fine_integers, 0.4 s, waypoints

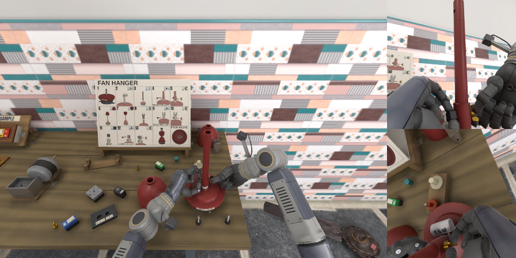R 522 -58 849, -19 89 -42, 65 -21 -73, 1, tips 17 35 106, 18 58 108, 6 44 66, -10 41 60, -21 40 54. L 533 -28 850, 44 -81 -38, -66 0 -75, 5, tips 19 -32 106, 18 -60 108, 6 -45 63, -10 -43 56, -22 -41 51. Base. Head 0 36. Camera 120 0 1378, 81 0 -59, 0 -100 0
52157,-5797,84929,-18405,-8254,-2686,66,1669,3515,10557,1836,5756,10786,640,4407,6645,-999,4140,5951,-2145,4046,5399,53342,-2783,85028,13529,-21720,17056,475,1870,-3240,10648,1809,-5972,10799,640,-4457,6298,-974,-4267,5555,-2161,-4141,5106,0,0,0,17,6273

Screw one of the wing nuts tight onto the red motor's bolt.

52117,-5682,85065,-18143,-6679,-1367,0,1928,4519,10120,2035,4803,10241,637,4399,6526,-999,4237,5711,-2165,4114,5224,53409,-2820,85037,12945,-22237,18161,0,1779,-4307,10196,2082,-4602,9987,642,-4459,6290,-985,-4286,5522,-2122,-4141,5110,4,3,0,20,6282
